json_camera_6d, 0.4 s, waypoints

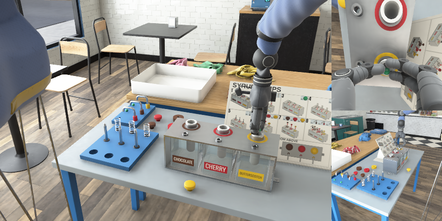R 323 71 1088, 2 90 43, 37 -41 84, 4, tips 0 -15 158, 15 6 158, -15 16 160. Base. Camera 727, -2 -90 -44
{"arm": {"position": [0.323, 0.071, 1.088], "rotation": [-0.930, -0.145, 0.337, 0.367, -0.408, 0.836], "gripper": 0.004, "thumb": [0.000, -0.015, 0.158], "index": [0.015, 0.006, 0.158], "middle": [-0.015, 0.016, 0.160]}, "base": [0.000, 0.000, 0.000]}

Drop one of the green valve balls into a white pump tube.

{"arm": {"position": [0.321, 0.060, 1.084], "rotation": [-0.930, -0.145, 0.337, 0.367, -0.408, 0.836], "gripper": 0.022, "thumb": [0.000, -0.023, 0.158], "index": [0.015, 0.021, 0.160], "middle": [-0.015, 0.023, 0.160]}, "base": [0.000, 0.000, 0.000]}
